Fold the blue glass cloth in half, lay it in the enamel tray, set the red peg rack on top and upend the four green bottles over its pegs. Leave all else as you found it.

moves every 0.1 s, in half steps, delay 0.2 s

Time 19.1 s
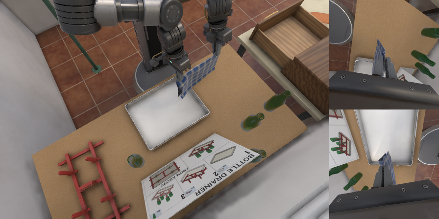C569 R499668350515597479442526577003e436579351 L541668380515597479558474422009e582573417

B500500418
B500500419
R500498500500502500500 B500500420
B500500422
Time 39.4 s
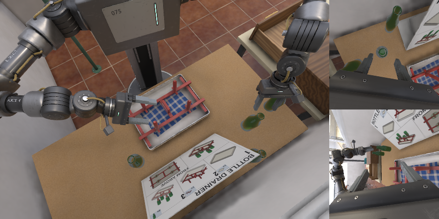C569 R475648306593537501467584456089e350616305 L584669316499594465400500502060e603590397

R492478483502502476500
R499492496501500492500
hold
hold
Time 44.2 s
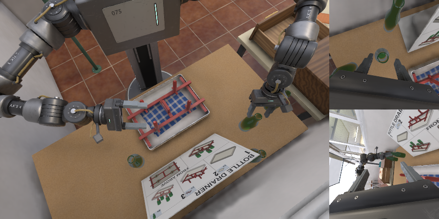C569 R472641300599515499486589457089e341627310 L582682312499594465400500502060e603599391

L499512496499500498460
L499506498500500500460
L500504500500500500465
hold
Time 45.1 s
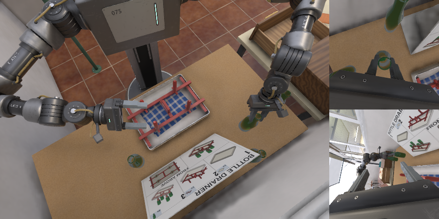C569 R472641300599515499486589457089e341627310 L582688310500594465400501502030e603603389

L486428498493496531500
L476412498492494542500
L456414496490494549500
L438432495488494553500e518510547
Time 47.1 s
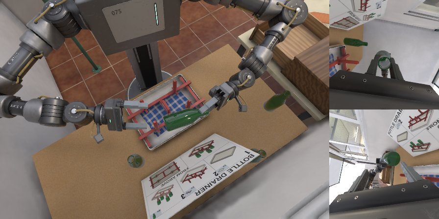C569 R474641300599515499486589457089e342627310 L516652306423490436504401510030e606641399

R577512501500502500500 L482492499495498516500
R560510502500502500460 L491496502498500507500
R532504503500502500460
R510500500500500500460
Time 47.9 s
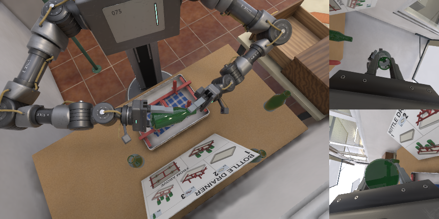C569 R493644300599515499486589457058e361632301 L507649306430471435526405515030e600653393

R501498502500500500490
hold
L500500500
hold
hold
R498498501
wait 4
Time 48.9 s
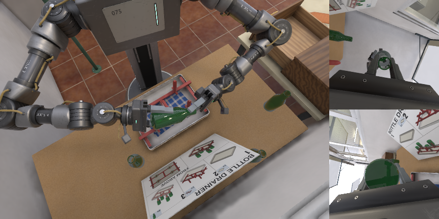C569 R493644300599515499486589457058e361631301 L507649305430470435526405515030e600653393

R498498501
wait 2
L501500502500500500531
L502502503
hold
R496498501 L506502505
R484494499498498504500 L521508517
R476492501493496511500e482464503 L542514531500500497500
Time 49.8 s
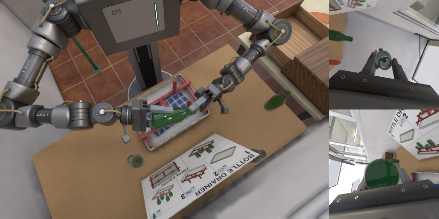C569 R493644300599515499486589458058e361631301 L507650306430470435526405515052e600653393

R493498518484494525500e504436492 L570516547500498487500
R521508537477490538500 L593512555501498472500
R539514551473488546500 L609506552501496456500
R543518553471488548500 L610502544502496448500
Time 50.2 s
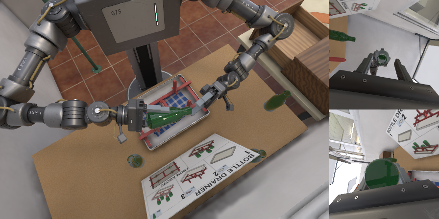C569 R490644300598520500482587455058e359625301 L513652309429472435525404515061e604650401

R542518551471488548500e614386487 L609496537503496442500
R538516549471488548500e627384500 L605498535503496439500
R537514547473488546500e633386515 L608502535503494439500
R538514549471488548500e640388531 L612506537503494439500
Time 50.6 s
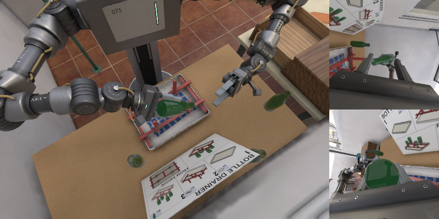C569 R498647311585552501461566436058e378605296 L536653320426498433490402514061e612632423

R538514549471488548500e645394547 L612514537505494441500
R536514550471488548500e647404563 L612518537503496439500
R534512547473488546500e642418575 L612522537503496439500
R531512544473488544500e635434583 L614526536503496439500
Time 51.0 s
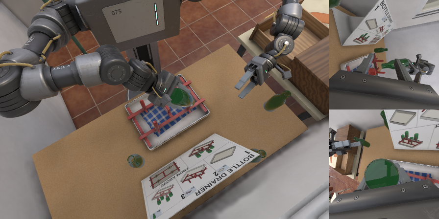C569 R506650320564576494450536422058e405584301 L558654327435529430450414511061e612622439

R527506535479490534500e608454574 L613530534505494441500
R520504525485494527500e579470560 L614536536505494441500
R510502513493496513500 L613540534505494441500
R501500504496498505500 L613542534503494439500
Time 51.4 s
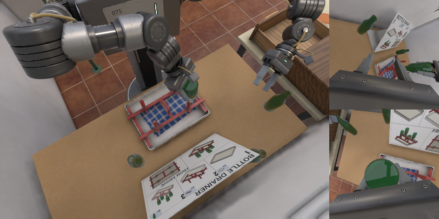C569 R512653329540590483450506414058e432570317 L581659335455553429419441507061e611619448

L609542532503494442500
L603542532504494446500
L581532526503496458500
L558524519504496469500
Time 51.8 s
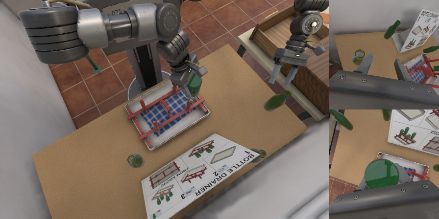C569 R514653331534592481451500413058e437568321 L604667342482568429403477503061e610619453

L529512508502498483500
hold
L500500500
hold
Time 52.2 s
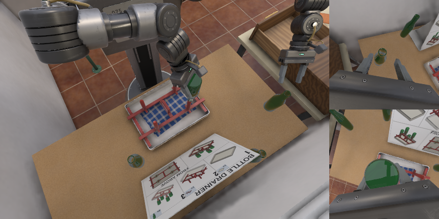C569 R514653331534592481451500413058e437568321 L616672346500571430400500500061e609619456

hold
R500516500 L499518488
R500532500 L499536473
R500548500 L499556460
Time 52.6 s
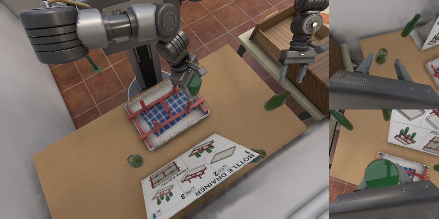C569 R514653331534592481451500413058e437568321 L617672346500571430400500500061e609619456

R500554497 L503560455
R500570500 L501552462
R498582501 L500536470497500500460
R498582501 L499520483497500500460
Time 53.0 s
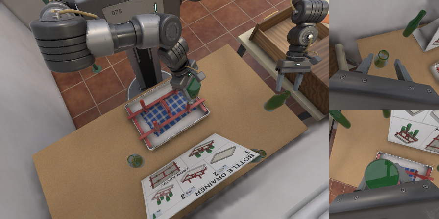C569 R514662331534592481451500413058e440574319 L617681339500571430400500500061e611620449

R498570501 L499508493500500500460
R498552501e516534495 L499504496500500500460
R498538501500500500520e512522499 L498502497500500500470
R500520500
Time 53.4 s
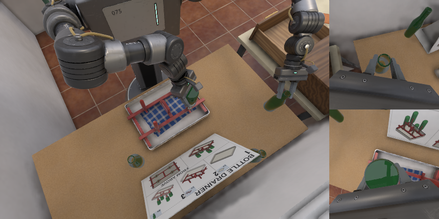C569 R514677331534592481451500413058e444585316 L617687335500571429400500500030e612622444

R500508500
hold
R497496502 L499496498
R492476503 L496480498499500508500
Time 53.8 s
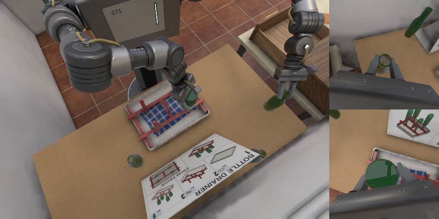C569 R514683331534592481451500413078e446588315 L617687334500571429400500500030e612622444

R488450504 L493456498496500518500
R479420506502502496500 L479428493490500530500
R474400505507502492512 L457412487486498541500
R467400490517506479500 L426418476485498549500
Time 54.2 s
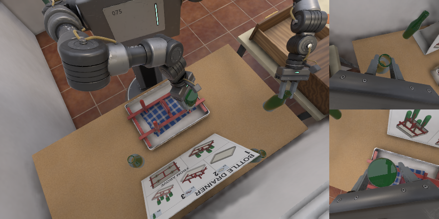C569 R513678331534592481451500413078e444584316 L616683334496570429400494500030e612621444

R466416473528510468500 L399434464485498552500
R469442460535512460500e351532428 L382448455485500552500
R474458454538512458500e353558434 L375452453484500555500
R477468454538512458500 L376452457484500555500
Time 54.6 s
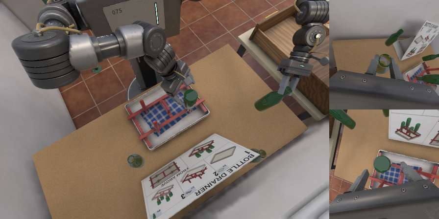C569 R507660330545589488449515416090e426577310 L604668330476559423407464501030e612620446

R479470456535512457500 L380454459484500555500e505508471
R477468454535512457500 L380452459483498556500e507510459
R475466451537512456500 L379452458483498556500
R474468450537512456500 L379452458483498553500
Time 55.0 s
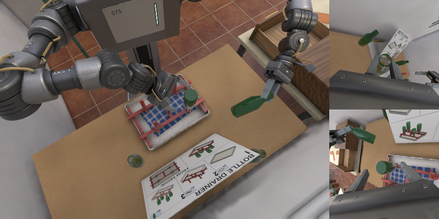C569 R503652321568573504451550428090e397590298 L580659321458538417427432506030e612622441

R475466448537512456500 L379450458484500555500
R476466450535512457500 L384450458484500555500
R475464451537512459500 L387452459484500555500e490552402
R475464451535512457500 L392454462485498552500e482556395
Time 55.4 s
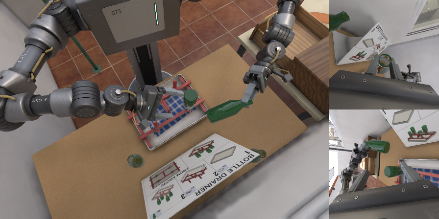C569 R498646311587547513465578448090e375610296 L555649312450511414457411514030e613627429

R475466451534512459500 L404458468487498545500
R477474460529510465500 L428468475490498536500
R487480470522506476500 L452478484491500525500
R517488489512504486500e513518497 L477488493
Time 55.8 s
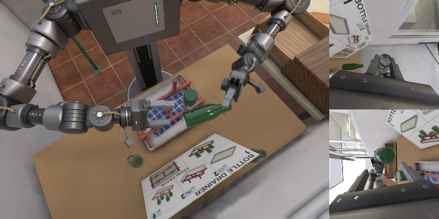C569 R493639301598518513487595471090e362626300 L534641304452485414490403523030e609638409

R550496502
R577502511 L501498502500500503500
R587504511
R579504510
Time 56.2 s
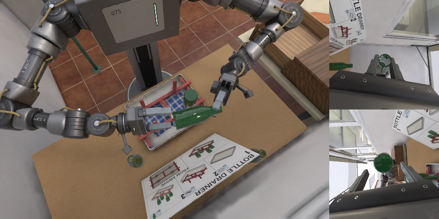C569 R494636297599505511497598481090e363631300 L527638302454477414500404526030e606643402

R559504507500500500460
R532502505500500500460
R512500503500500500460
L498498501498500501500
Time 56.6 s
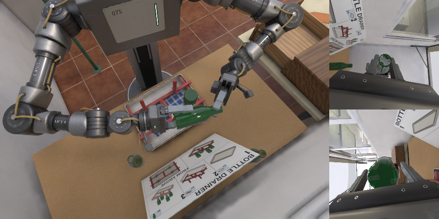C569 R510637299599505511497598481090e377633296 L528638302454477414501403526030e606643402

R497498500500500500460
R497500500500500500460
R498500501500500500490
R498500501500500500490
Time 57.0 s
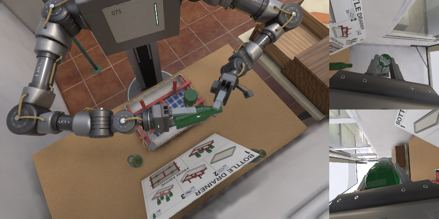C569 R511637299599505511497598481057e379634296 L528638302454476414501404526030e606644402

R498500501500500500490
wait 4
L501498502500500500530
L502498503
hold
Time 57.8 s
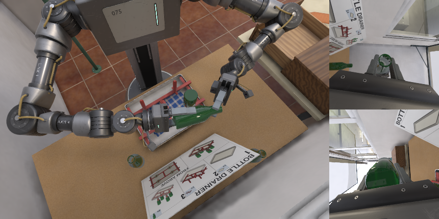C569 R511637299599505511497598481057e379634296 L528638302454476414501404526030e606644402

R496496498 L503502508
R479496496498500504500 L514506522
R459498493495498509500 L530512535499500498500
R452504500488496524500 L552524541496502485500
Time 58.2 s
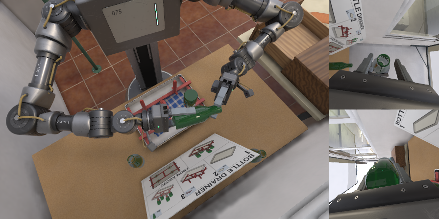C569 R511637299599505511497598481057e379634296 L528638303454476414501404526060e607643403

R453512508482494539500 L567534531495504471500
R460516513480492549500e489390499 L576542507494506456500
R464520515476492551500 L572542482494508449500
R463522514476492551500 L567542466493508445500
